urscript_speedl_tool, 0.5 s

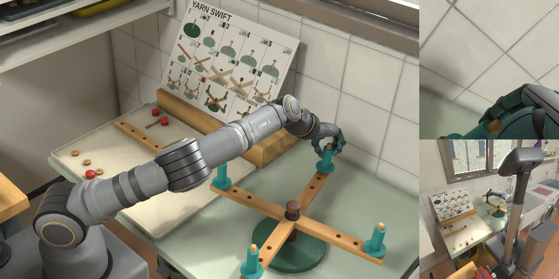R 296 830 1032, 19 98 9, 94 -21 27, 19, tips 13 22 105, 18 55 105, 3 52 105. Base. Camera 991, 0 61 79, 100 0 0

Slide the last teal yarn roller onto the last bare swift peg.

speedl(in_tool([0.000, 0.000, 0.000, 0.00, 0.00, 0.00]), a=5)
rq_move(140)
set_thumb([0.000, -0.015, 0.001])
set_index([0.000, 0.017, 0.001])
set_middle([0.000, 0.022, 0.000])
set_base([0.000, 0.000, 0.000])
